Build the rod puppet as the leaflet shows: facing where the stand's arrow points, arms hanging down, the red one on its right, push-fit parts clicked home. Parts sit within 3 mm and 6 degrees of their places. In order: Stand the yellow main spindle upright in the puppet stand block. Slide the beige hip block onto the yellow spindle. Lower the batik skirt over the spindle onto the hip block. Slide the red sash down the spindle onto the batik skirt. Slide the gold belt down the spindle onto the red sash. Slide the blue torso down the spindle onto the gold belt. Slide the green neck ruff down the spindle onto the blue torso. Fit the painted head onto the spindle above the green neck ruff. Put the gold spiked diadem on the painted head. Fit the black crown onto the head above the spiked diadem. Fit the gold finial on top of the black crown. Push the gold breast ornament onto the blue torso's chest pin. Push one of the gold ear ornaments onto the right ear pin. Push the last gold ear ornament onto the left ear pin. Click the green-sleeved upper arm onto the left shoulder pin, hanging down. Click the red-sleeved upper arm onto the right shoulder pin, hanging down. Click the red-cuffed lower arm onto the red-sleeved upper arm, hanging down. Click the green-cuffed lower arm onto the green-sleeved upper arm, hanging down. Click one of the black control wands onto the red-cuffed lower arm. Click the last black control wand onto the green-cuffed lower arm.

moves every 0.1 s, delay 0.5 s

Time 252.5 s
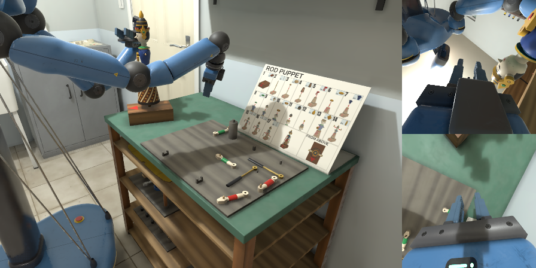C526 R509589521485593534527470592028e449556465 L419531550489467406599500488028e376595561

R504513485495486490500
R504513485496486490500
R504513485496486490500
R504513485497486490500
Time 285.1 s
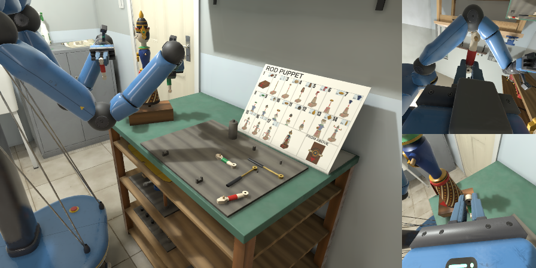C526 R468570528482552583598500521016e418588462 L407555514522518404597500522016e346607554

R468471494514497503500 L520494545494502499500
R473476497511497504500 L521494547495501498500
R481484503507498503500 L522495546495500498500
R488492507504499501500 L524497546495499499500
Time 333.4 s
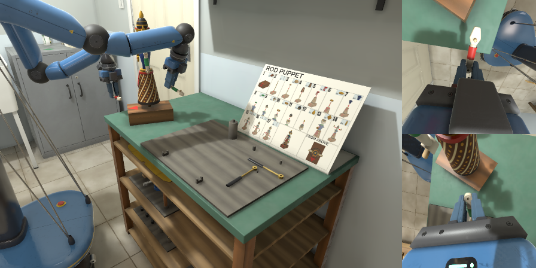C526 R467584532466592522554500584016e413530488 L399609570506599492422499438016e318576560

R494495498511512510500 L526492514502482501500
R493495498512512510500 L522492512501481502500
R492495497513511509500 L518493510501481502500
R492494496513510509500 L515493508501482502500
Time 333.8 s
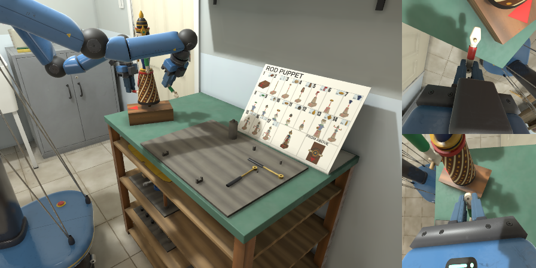C526 R465582532459583539568500573016e414533482 L415605579506600495439499420016e337571565

R491493495514509509500 L512493506501482502500
R490493494515509508500 L509494505500482502500
R489493494515508508500 L508494504500482502500
R489492493516507508500 L507494503500481502500
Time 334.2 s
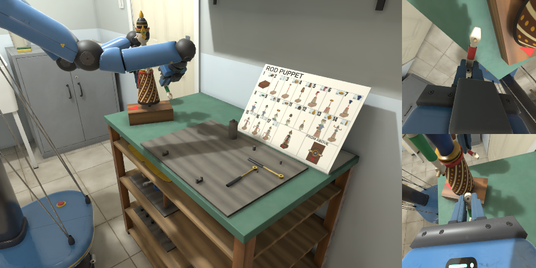C526 R462580531457566562582500557016e411541475 L427602586503600498468500405016e349564568

R488492491517507507500 L507494503500481502500
R488492491517507507500 L507495503500482503500
R488492491516507506500 L507495503499482504500
R489493492515506505500 L505495503498482504500
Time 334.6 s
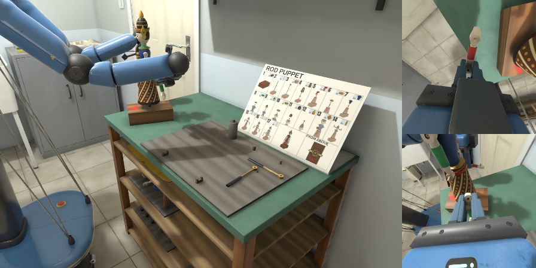C526 R458577529461545580590499544016e404550468 L433599588500600500496500400016e356559570

R490494495514505505500 L504495503498482504500
R492495501510503503500 L504496502498483504500
R493497506506502502500 L504497501498483505500
R496499507 L504498501497482505500
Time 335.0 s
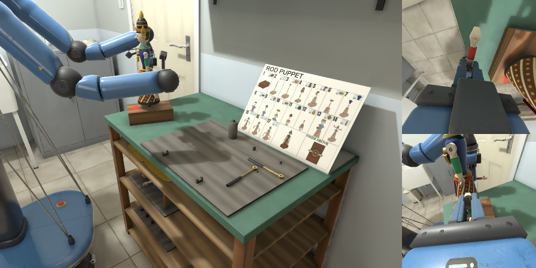C526 R453573525466519592594499534016e395559463 L436597590496600499525500403016e361555571

R498499504 L503497500496482505500
L502497500495483505500
L502498499494484505500
R500500500 L501499499494484505500
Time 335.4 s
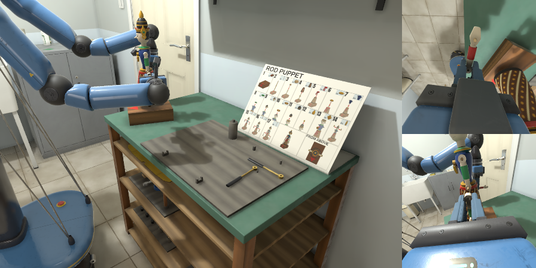C526 R449571524472501596596499528016e387565460 L438595591490599494550500413016e367549574

L501498498493483505500
L501498497492483505500
L501497497492484504500
L500496496491485504500
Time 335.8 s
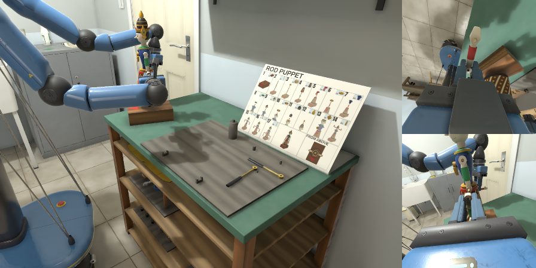C526 R448571526473499596596500527016e385565461 L439594591485598484571500430016e371543577

L500494495491485504500
L500493495490485504500
L501491493489485503500
L501489493488485502500
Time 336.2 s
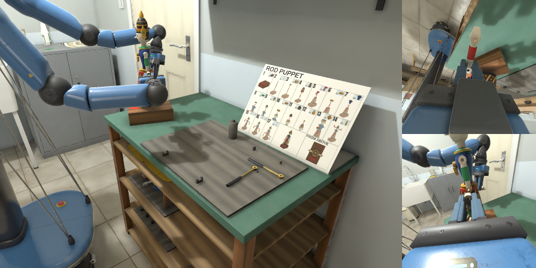C526 R448571526473499596596500527016e385565461 L440594590483594469587500451016e374538581

L500488492488486502500
L499488491487487502500
L499487490486488501500
L498487490485489500500
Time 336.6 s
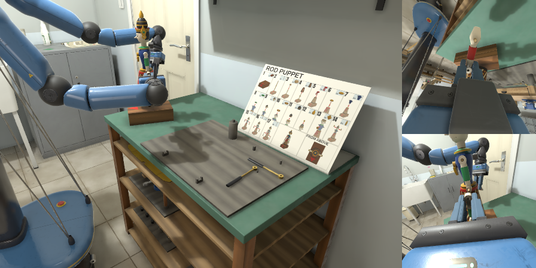C526 R448571526473499596596500527016e385565461 L440591587486587452596500472016e374536585

L497487491484490500500
L497488491483491499500
L497489491482492498500
L497490492482493498500
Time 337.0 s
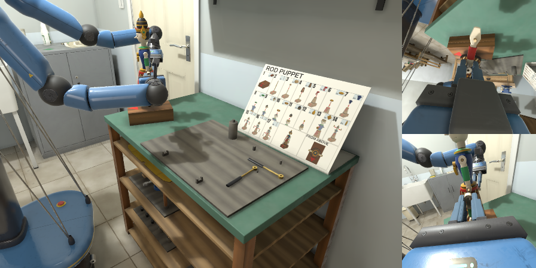C526 R448571526473499596596500527016e385565461 L440586584496576435600500493016e371539588

L496490492482494498500
L496490492482494497500
L496491493482495497500
L495490494482495496500
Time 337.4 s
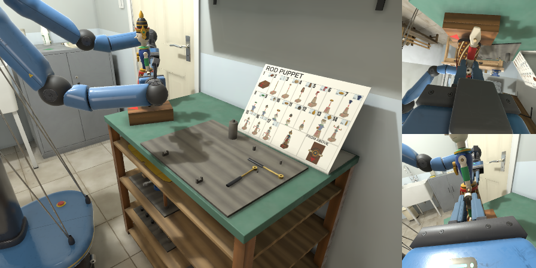C526 R448571526473499596596500527016e385565461 L439580580507558419600499509016e365545590

L495490494483495496500
L496491493485496496500
L497492493486496496500
L499495491490497498500
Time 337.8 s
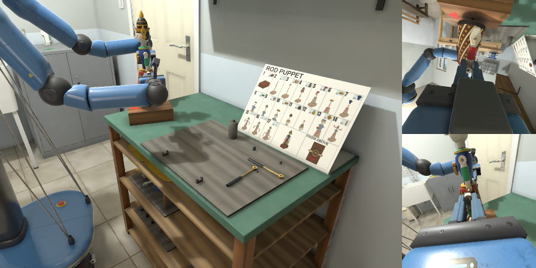C526 R448571526473499596596500527016e385565461 L438576576517533407598500518016e359550590

L501497489494499499500
L501499491
L501500495
hold
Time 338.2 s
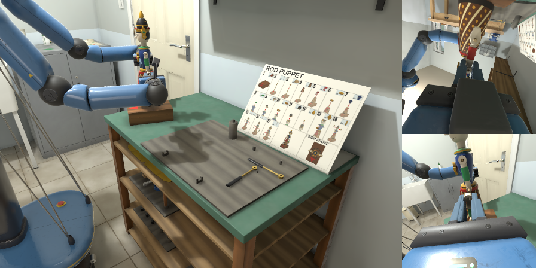C526 R448571526473499596596500527016e385565461 L436572573525508404597499525016e354554589

hold
hold
hold
hold
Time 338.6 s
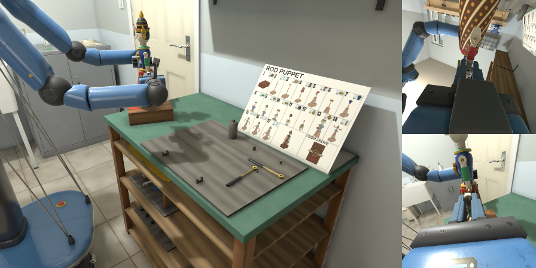C526 R448571526473499596596500527016e385565461 L436571569527500404596500527016e352557586

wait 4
R498499505 L502498492500499500500
R497499510500500501500 L504496485
R497499511 L502497489
R498499509499500501500 L500499496
R498499507 L500500498
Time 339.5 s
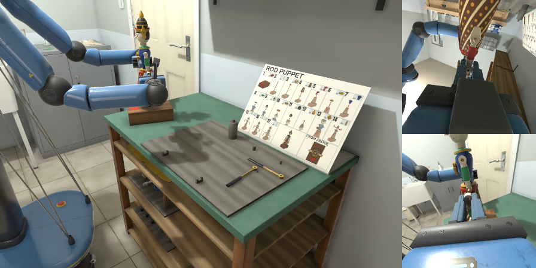C526 R448571526473499596596500527016e385565461 L436571569527500404596500527016e353557586

R498500505 L501501497
R498501504 L501501496
R499501504 L501501496
R499501503 L500500496
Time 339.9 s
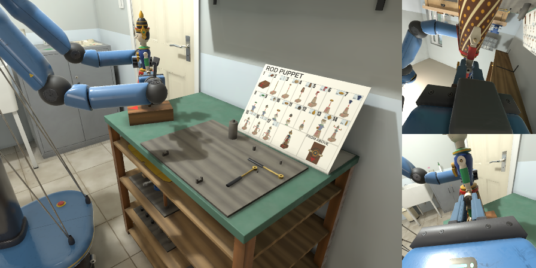C526 R447571530473499596596501527016e385566462 L437570565527500404596500527016e352559584

R498500503 L500500496
R498499504 L501500496
R499500504 L501500495
R499500504 L501499496
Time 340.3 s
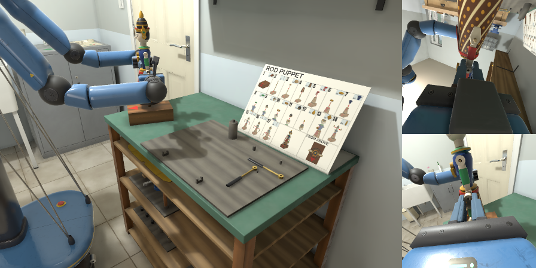C526 R447571532473500596596501527016e384566463 L438571564528500404596500528016e352559583

R499499504 L501499496
hold
L501500498500499500500
hold
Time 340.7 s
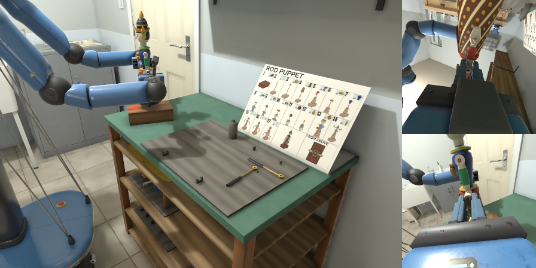C526 R446571534473500596596501527016e384566463 L438571562527500404596500527016e352559582

R498500502500500500500
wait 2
R499500501 L500500500
R499501500500499500512 L500501500500499500512
L500501500
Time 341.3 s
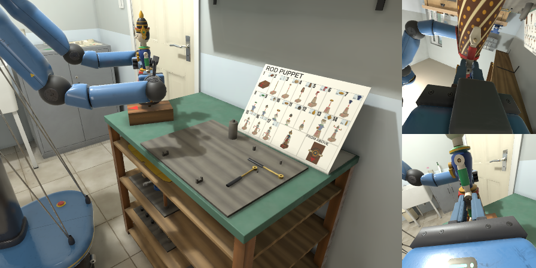C526 R446571534473500596596501527016e384566464 L438571561527500404596500527016e351559582

L501501500500500500500
hold
hold
hold
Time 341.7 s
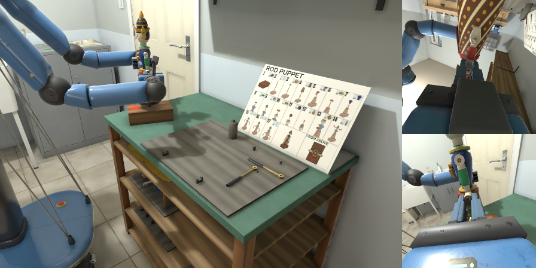C526 R446571534473500596596501527016e383566464 L438571561528500404596500528016e351559582

R500499498 L499499501
R502499492 L497498507
R504498487 L496498513
R503499491 L497499509
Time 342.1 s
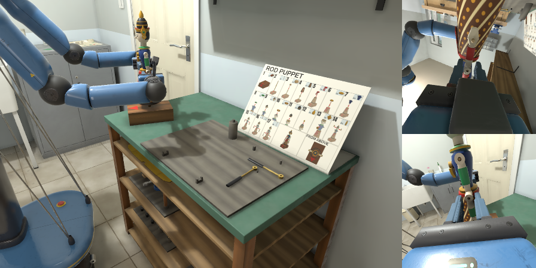C526 R446571535473500596596502527028e384566464 L438571561528500404596500528028e352559582

R500500497
hold
hold
hold
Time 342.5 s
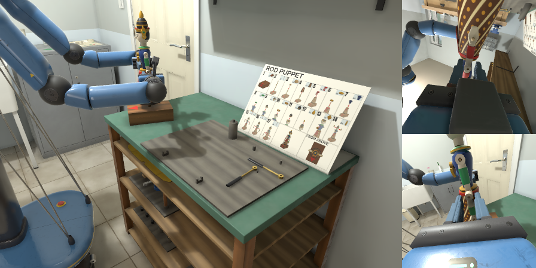C526 R447571532473500596596501527028e384566463 L438571563528500404596500528028e351559582

R499499504 L502500493
R498499509 L504500487
R497500510 L503500490
R497500508
hold
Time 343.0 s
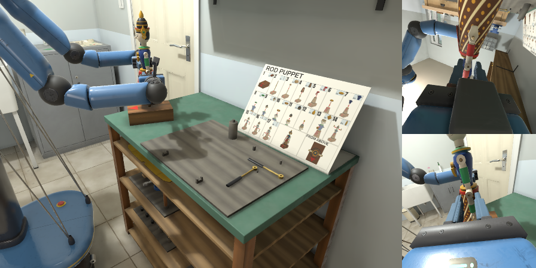C526 R447571531473500596596501527028e384566462 L437571565528500404596500528028e351559583

L499499500
R500500500500501500472 L499499500500500500472
hold
hold
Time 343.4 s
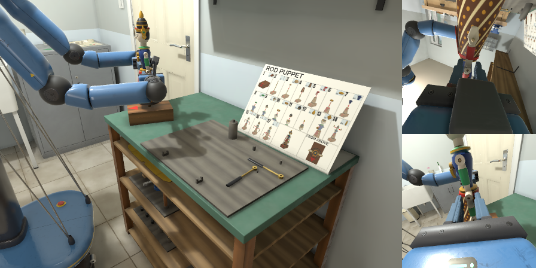C526 R446571534473499596596502527028e384566463 L438571561528500404596500528028e352559582

hold
hold
hold
hold
